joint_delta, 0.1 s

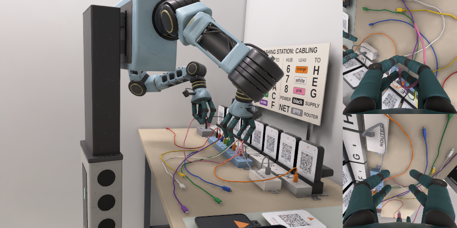R joints 21 58 -50 129 58 -81 -123, 332 -166 157, 1 21 -98, -100 0 -1, 39, tips 19 -28 131, 19 27 131, -19 28 131, -19 -27 131. L joints 13 31 -45 126 46 -89 -17, 317 28 173, 0 -41 -91, -23 89 -40, 0, tips 18 3 131, 19 -5 133, -19 -8 129, -19 9 129. Torso joints 840. Base. Camera -282 -970 407, 40 90 -18, 91 -40 3

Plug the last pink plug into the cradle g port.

R500500500500500501500500t500500500i500500500m500500499r500500500 L500499500499501499500500t500473481i500543463m500534475r500466475 B500500500
